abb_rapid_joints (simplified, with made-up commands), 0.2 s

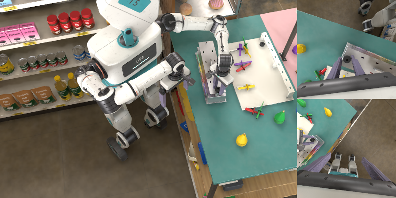R joints 122 10 -89 90 -59 96 -98, 373 14 367, 0 0 -100, 0 -100 0, 128. L joints 44 61 -41 116 74 -105 131, 395 314 122, 0 0 -100, -100 7 0, 38. Torso joints 375. Base. Camera 964 -540 1728, -42 29 -86, 64 76 -6
T_ROB_R: MoveAbsJ [121.6,10.4,-88.9,89.9,-58.8,96.4,-98.4], v10, fine, tool0;
T_ROB_R: g_MoveTo 128.0;
T_ROB_L: MoveAbsJ [43.7,60.5,-41.4,116.4,73.6,-104.5,130.8], v10, fine, tool0;
T_ROB_L: g_MoveTo 38.1;
Set_torso [375.5];
Set_base [0.0,0.0,0.0];

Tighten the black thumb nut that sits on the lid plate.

T_ROB_L: MoveAbsJ [42.2,59.7,-39.3,116.4,72.9,-105.6,152.6], v50, fine, tool0;
T_ROB_L: g_MoveTo 22.1;
